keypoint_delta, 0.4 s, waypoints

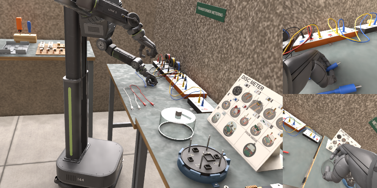R 63 379 1295, 1 100 0, 100 -1 1, 12, tips 14 22 91, 14 57 92, 5 37 62, -8 34 55, -18 33 50. L 140 733 1809, 16 85 -51, -96 0 -29, 4, tips 15 -27 90, 15 -51 91, 5 -36 63, -8 -33 56, -17 -33 50. Base. Camera 731, 3 40 91, 100 -8 0

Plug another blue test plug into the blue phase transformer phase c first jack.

R501500500495500499504500500t500499500i501500500m500500500r500500500l500500500 L500502500504501502495501499t499498499i501504499m500500500r500500499l500500499 B500500500
